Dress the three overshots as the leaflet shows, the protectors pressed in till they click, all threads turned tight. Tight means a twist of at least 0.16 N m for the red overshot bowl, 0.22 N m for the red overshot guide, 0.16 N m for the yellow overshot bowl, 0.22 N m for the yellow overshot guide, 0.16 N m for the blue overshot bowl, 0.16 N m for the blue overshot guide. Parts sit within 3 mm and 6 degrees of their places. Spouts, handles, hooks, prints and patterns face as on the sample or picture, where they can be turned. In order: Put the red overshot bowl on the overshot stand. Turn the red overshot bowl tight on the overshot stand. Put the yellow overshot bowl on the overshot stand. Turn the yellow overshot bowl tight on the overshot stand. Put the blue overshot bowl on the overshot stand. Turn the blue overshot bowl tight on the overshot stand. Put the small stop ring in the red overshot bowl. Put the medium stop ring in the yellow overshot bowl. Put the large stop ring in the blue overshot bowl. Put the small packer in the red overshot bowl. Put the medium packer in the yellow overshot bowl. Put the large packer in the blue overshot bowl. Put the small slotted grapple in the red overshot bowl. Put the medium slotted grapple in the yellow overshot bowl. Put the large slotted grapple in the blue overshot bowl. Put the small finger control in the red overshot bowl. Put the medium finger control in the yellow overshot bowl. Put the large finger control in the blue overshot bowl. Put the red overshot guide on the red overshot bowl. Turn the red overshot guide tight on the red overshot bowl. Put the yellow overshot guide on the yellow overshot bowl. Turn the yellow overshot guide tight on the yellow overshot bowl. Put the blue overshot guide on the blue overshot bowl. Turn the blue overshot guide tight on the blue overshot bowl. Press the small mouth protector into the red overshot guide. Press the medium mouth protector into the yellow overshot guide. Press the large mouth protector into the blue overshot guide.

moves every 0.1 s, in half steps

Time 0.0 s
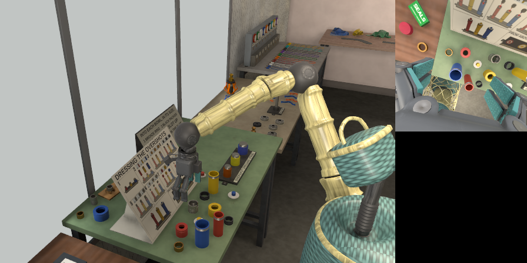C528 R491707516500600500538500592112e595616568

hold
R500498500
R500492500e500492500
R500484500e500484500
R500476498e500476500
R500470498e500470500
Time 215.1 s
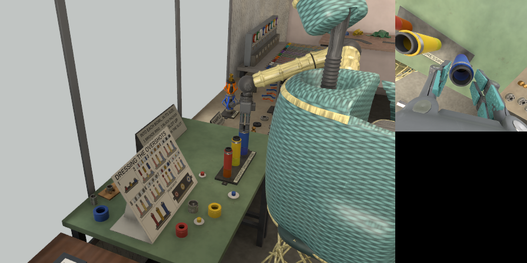C528 R560720674500600500515500599054e672620663

R494462499500500500494
R464450495
R431448491e438456518
R404458490500498500500
R393474484
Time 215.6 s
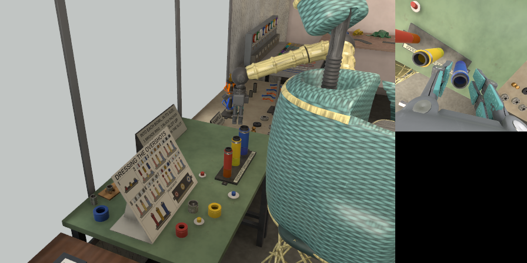C528 R548709673500600500515500599048e661611666

R388482480500496500500
R392484478500496502500e385462514
R394484477500496502500e396472510
R396486479500496502500e395474504
R396486475500494502500e396476499
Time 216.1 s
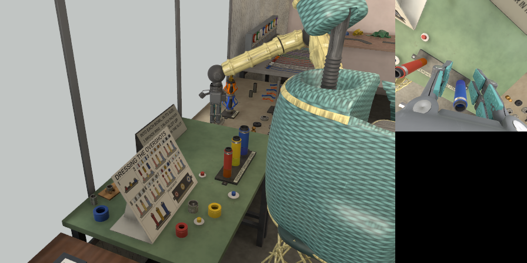C528 R519705667500600500511500599048e630600669

R394484469500494502500e397480495
R396484465500496502500e398482491
R396482465502496502500e402486488
R397484463502496502500e401490484
R399484460500496502500e405492481
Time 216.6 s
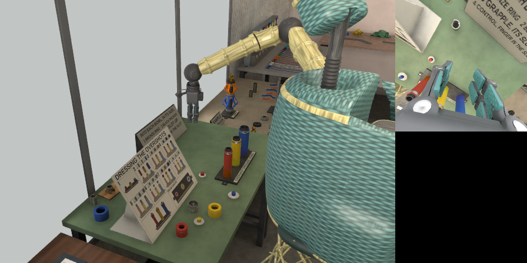C528 R490701658500600501507499600048e601596666

R400486458500494502500e406494477
R402484454500494502500e410494474
R403484449500496502500e413498472
R405484449500496502500e414496467
R406490447500496502500e414502465
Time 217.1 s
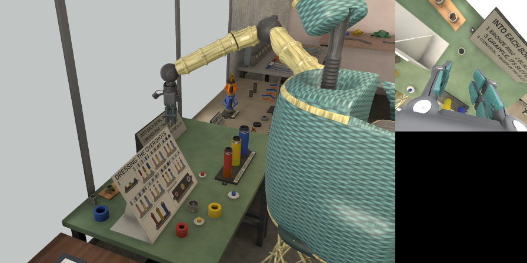C528 R464697645499600500502500600048e576594659

R408498444500496502500e416506463
R414518443502496502500e416518463
R418540442502494502500e418530463
R422550442500494502500e419534460
R424552441500496502500e421538458
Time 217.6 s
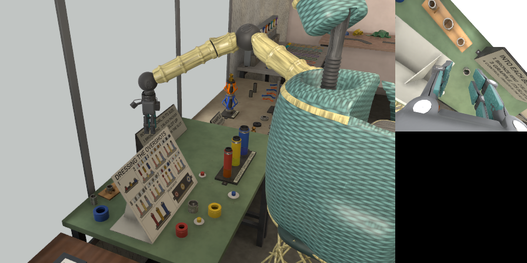C528 R441704630498600501498499600048e552600648

R426550441501496504500e425540457
R425550437501496504500e426542453
R429550436502496502500e427544449
R430552434502494502500e428546444
R430552434e432548442
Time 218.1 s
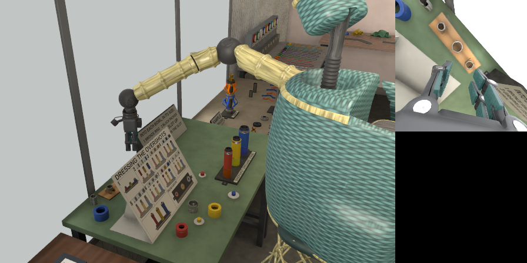C528 R421717613497600501493498600048e532612634

R432550431500496502500e433548437
R436550429e439550436
R436550429500498502500e440550430
R437552426e439556424
R439552426e447558423
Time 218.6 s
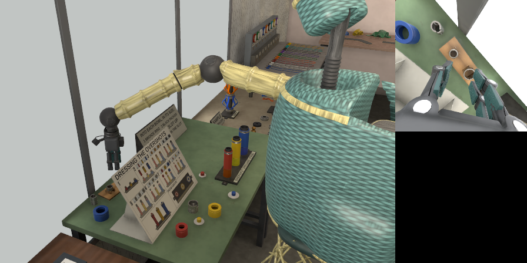C528 R403731593497600501491499600048e514627615

R443552423
R443550425
R448546429
R455544433e466562417
R466534451
